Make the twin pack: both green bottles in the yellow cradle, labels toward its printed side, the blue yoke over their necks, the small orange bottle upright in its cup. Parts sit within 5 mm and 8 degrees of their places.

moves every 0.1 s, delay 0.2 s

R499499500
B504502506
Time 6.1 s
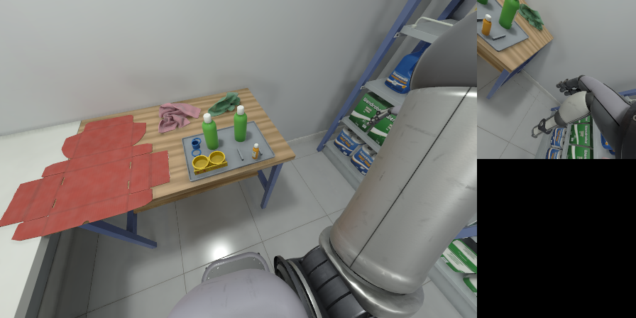C554 R603583334500600500478500598080t513490603i518589604m503590605r489590602e547515284

B514509520
B527517538
B537524553
B542528561
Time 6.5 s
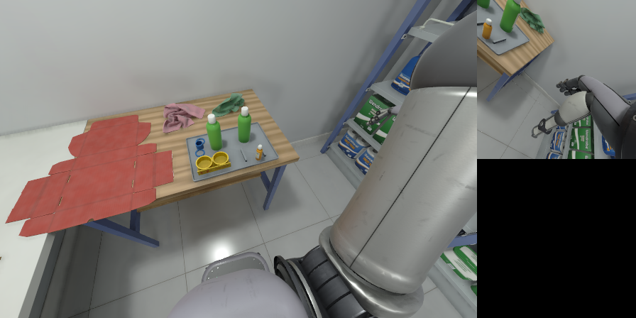C554 R603583334499600501478499598080t513490603i518589604m503590605r489590602e548515284

B541528559
R500499497 B534523549
B523514533
B509506515
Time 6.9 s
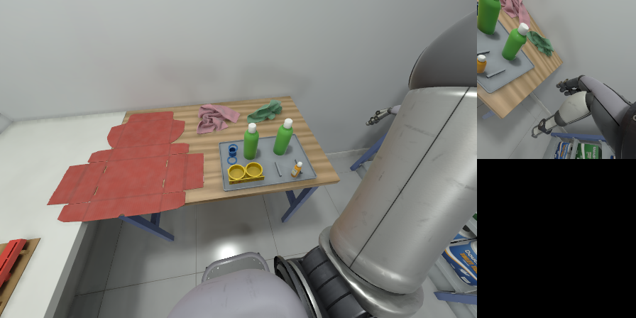C555 R603583334500600500478500598080t513490603i518589604m503590605r489590602e551515280

hold
hold
hold
hold
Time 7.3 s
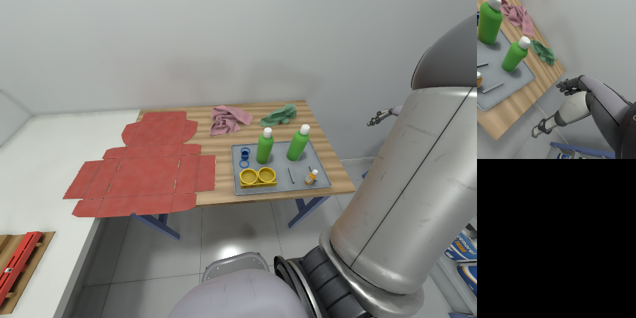C554 R604583333500600500478500598080t513490603i518589604m503590605r489590602e547515284

hold
hold
hold
hold
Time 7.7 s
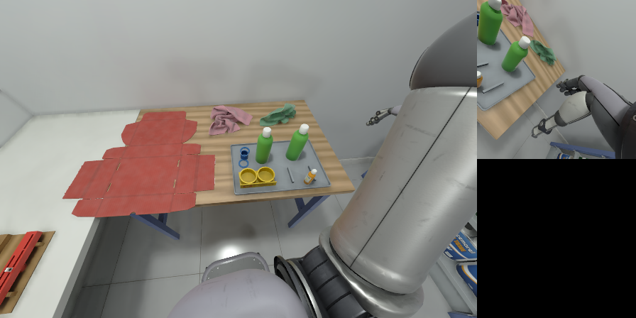C555 R603583334500600500478500598080t513490603i518589604m503590605r489590602e548515284

Rr500498500
Ri501500500m501500500r500479500
Ri502500500r501454487
Rm502500500r502450465
Rr502467455
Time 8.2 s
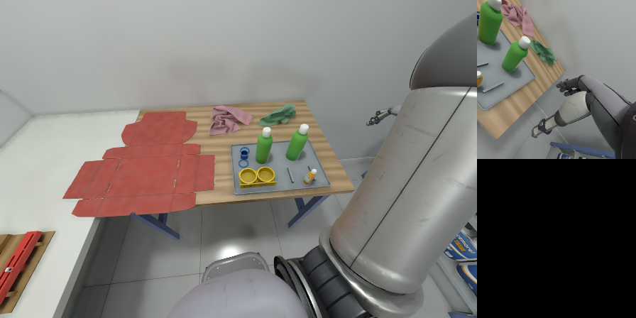C554 R603583334500600500478500598080t513490603i518589604m504590605r489584603e548515284

Rr501490469
Rr501499486
Rr500500495
R498499500t500505501i500492501m500495500
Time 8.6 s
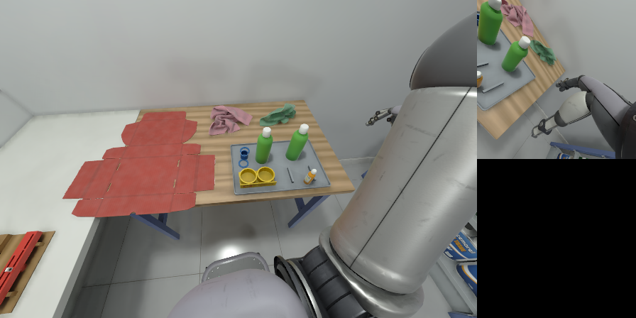C554 R603583334500600500478500598080t513490603i520589604m505590605r491534560e548515284

R493499503t500512501i500485501m500488500
R487500506i500486501m500488500
R477500511500501500500t500512500i500489500m500488500
R468500516500503500500t500512500i500491500m500488500
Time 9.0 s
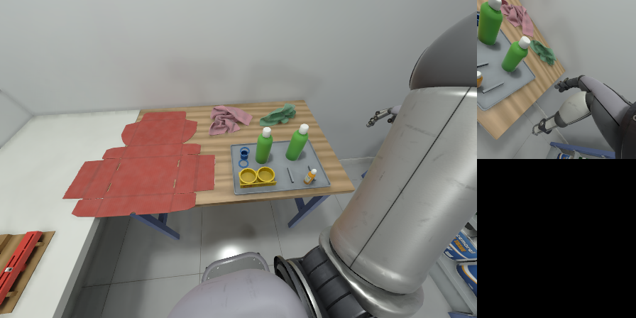C554 R603583334500600500478500598075t513495604i520581606m505584605r491534555e547515284

R457500523500505500500t500506500i500497500m500493500
R448502527500506500500t500506500i500497500m500495500e456502506
R442503530500507500500t500504500i500498500e451505507
R439504532500507500500t501517498i500491499m500492498r500500498e449508506
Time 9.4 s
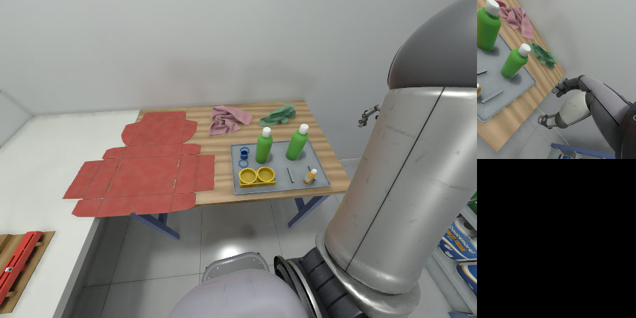C554 R593584340500600500481500598048t513508604i520569606m505570605r491534555e537514285

R439505532500507500500t500505500i500497500m500497500r501500500e451510504
R442507531500507500500t500498500i500501500m500500501r500500501e455512503
R448508526500506500500m500503501r500500501e462512502
R457509522e473508500
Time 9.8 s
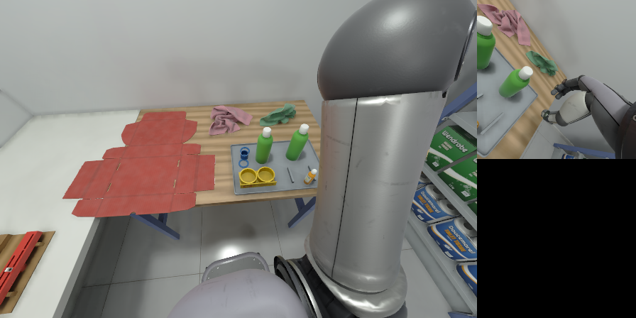C555 R576585349500600500488500599032t513519604i520563605m505564604r492534554e525516287

R468510516500503500500e486503498
R478509510e495500498
R488506505
R494503502501500500500
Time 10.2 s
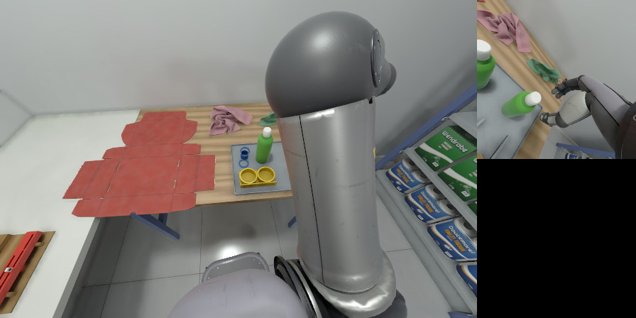C555 R562588357500600499493501600041t513513604i520566605m505567605r492534555e515519287

hold
hold
hold
hold
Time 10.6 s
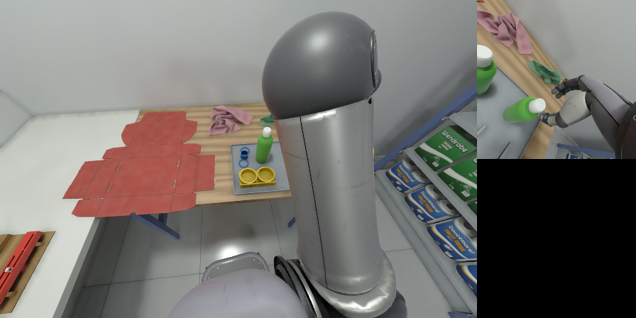C555 R559590359500600500494500600041t513512604i520566605m505567605r492534555e514519287

hold
R499498498
hold
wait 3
R498502499500501500500
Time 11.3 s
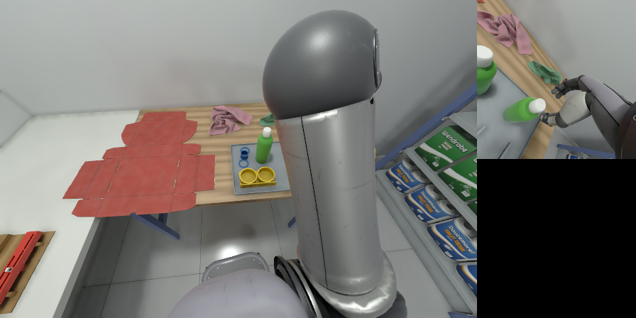C555 R559590358500600500494500600041t513512604i520566605m505567605r492534555e514519286

R498506499500503500500e502498499
R497512499500506500500e504498498
R497516499500508500500e502499500
R497520499500508500500e500502503
R498522499500507500500t500505500i500496500m500496500
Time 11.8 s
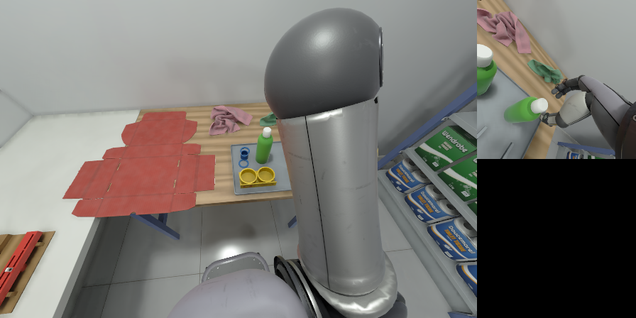C554 R559593358500600500499500600041t513512604i520566605m505567605r492534555e515518286

R498521499t500506500i500495500m500495500
R499517499i500495500m500495500
R499511499t500504500i500495500m500495500
Rt500504500i500495500m500495500
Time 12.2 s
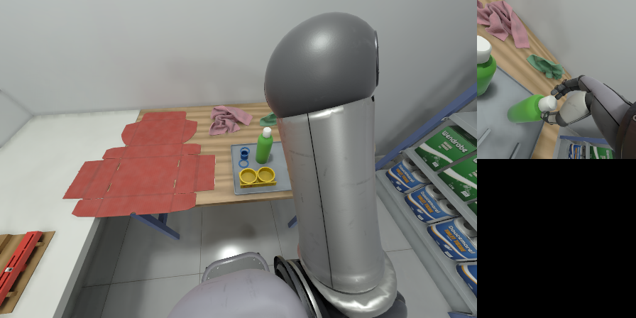C555 R558599358500600500505500600034t513517604i520562605m505563605r492534555e515519287

Ri500495500m500495500
Rt500504500i500500499m500495500
Rt499500500i500499500m500499500
Rt501511498i499493499m500495498r500500499
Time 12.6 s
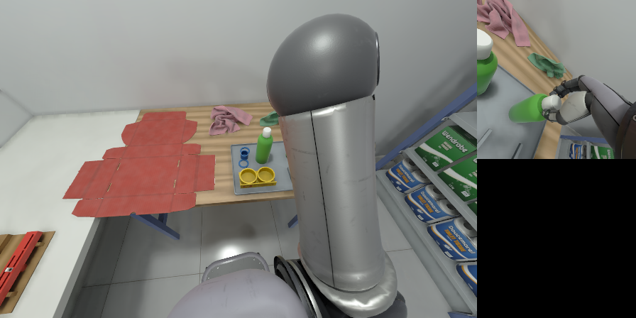C555 R558601358500600500505500600025t513520605i520558605m505558606r492534555e516519288

Rt502522493i499488497m500490495r500500497
hold
Rt502522493i499488497m499488496e509495497
Rt502522492r500500498e527486490
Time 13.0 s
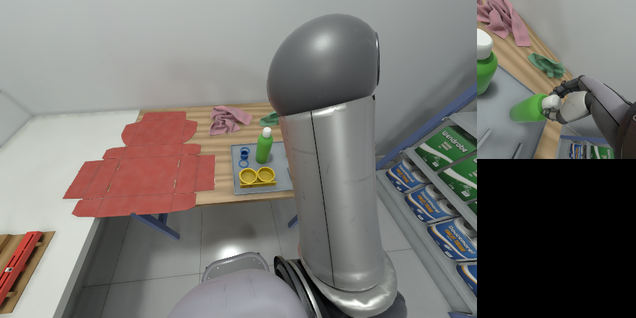C555 R558601358500600500505500600021t513522604i520556605m506557605r492534554e516519288

Ri498487496r500500498e544479484
Rt502523492r500500498e553479481
R499499500500500500500m500488495r500500498e553483482
Rt502524491i498487496m500487495r500500498e548489485
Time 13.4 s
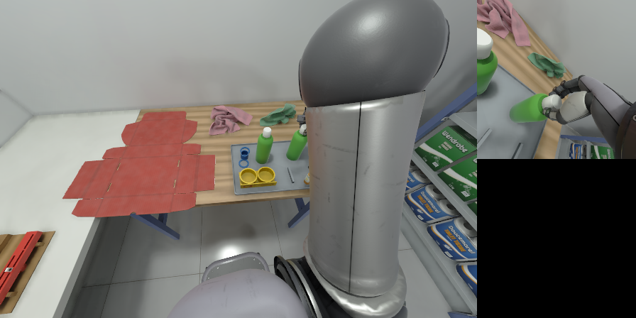C555 R558601358500600500506500600021t513523604i520556605m504556605r492534551e522516286

Rt502525491r500501498e541493487
Rt503526490i498486496r500501498e534497490
Rt503527489i498486495m500486494e528499491
Ri497485495r500501499e524500493
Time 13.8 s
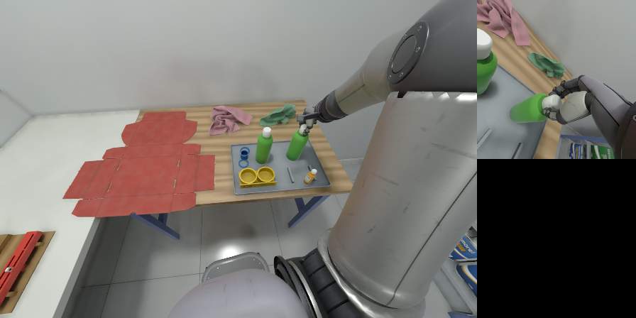C554 R558601358500600499506501600020t513523604i520555605m504556605r492534549e538511281

Rt503528489e521500494
Rt503528488r500501499e519501495
Rt503529488m500485494e518501495
Ri498484494e517502496
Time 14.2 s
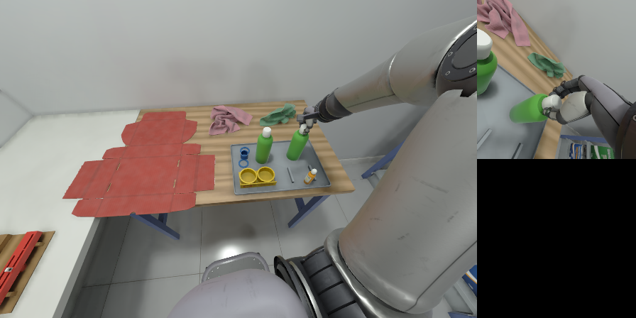C554 R558601358500600500505500600020t513523604i520555605m504556605r492536547e546511278

Re516502496
Re516502496
Re516503496
Re517503496
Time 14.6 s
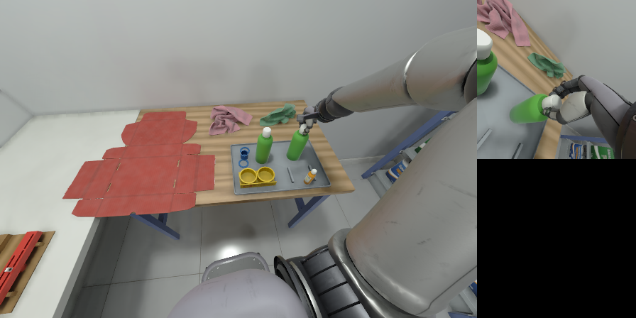C554 R558601358500600500505500600020t513523604i520555605m504556605r492536547e552512276

Re518504496
R500496499e517503494
R499490500e513502492
R498484499500502500500e504498490
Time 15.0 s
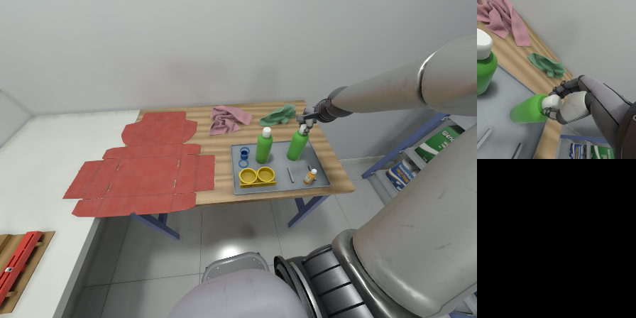C554 R558601358500600500505501600020t513523604i520555605m504556605r492536547e556513275

R496479497501505500500e493493489
R494480495501510499500e479488491
R492483494500515499500e466487495
R492487494500519500500e455487498
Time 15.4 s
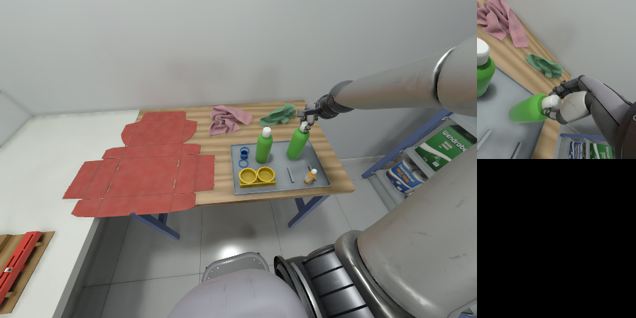C555 R557597358500600500508500600020t513523604i520555605m505556605r492536547e558512273

R492491493500522500500e448490500
R492493493500524500500e445494501
R491494493500525500500e445497502
R491494493500526500500e448501502
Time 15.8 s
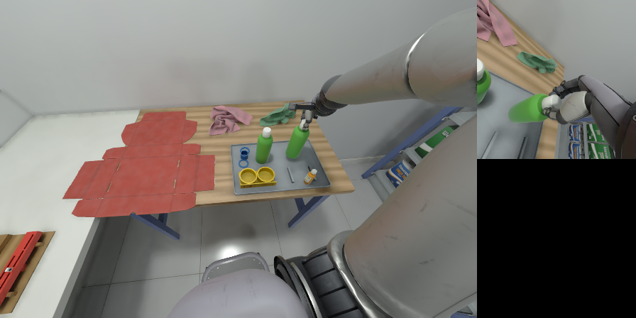C555 R555594356500600500529500596020t513523604i520555605m505556605r492536547e546508272

R492495493500526500500e451504502
R492495493500526499500e454506501
R492495493500526499500e459508501
R491495493500526499500e463509501
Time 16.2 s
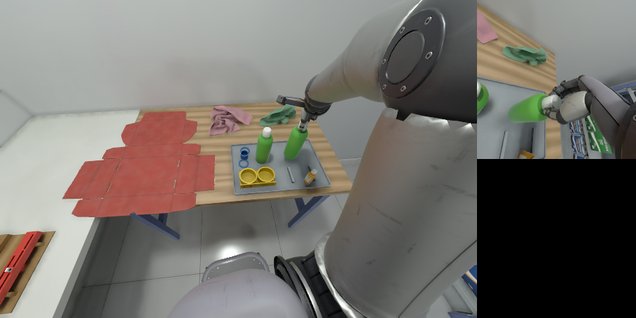C555 R553592354499600499554501584020t513523604i520555605m505556605r492536547e529508272

R491495493500525500500e466510502
R491495493501525500500e468511502
R491496492500525500500e475509502
R491496492500526500500e484507503
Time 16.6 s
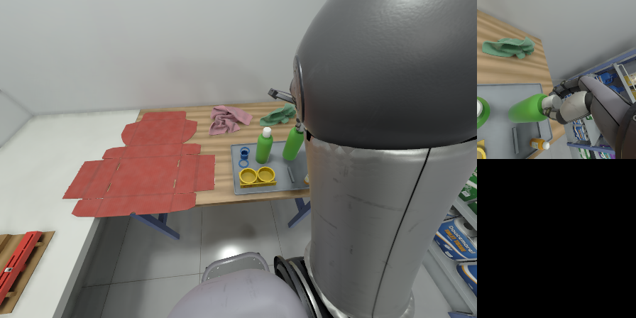C555 R551591352500600499576501565020t513523604i520555605m505556605r492536547e516510273

R491496492500526500500e492505504
R492496493500526500500e498503505
R492496493500526500500e503502506
R492496493500526499500e507501507
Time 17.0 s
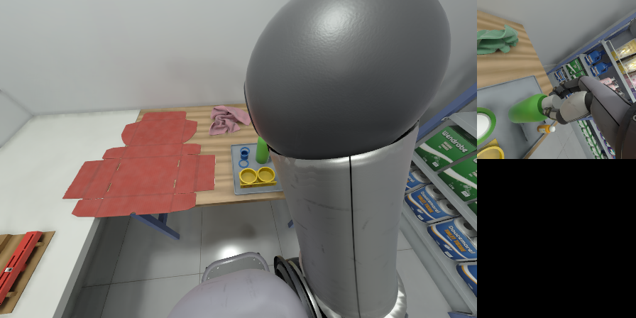C555 R548591350500600500591501541020t513523604i520555605m505556605r492536547e510513274

R492496492500525499500e510500508
R492496492500525499500e511500509
R491496492500526500500e507502510
R491496493500526500500e506503511
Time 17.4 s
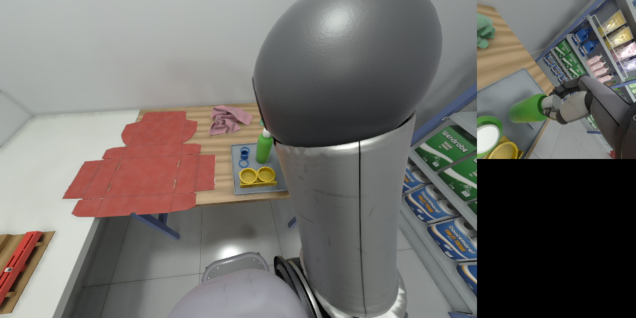C555 R546590348500600500599500514020t513523604i520555605m505556605r492536547e511514276

R491497493500526500500e506504512
R491497492500525500500e504505512
R492497492500525500500e500506511
R492497492500526500500e497508511
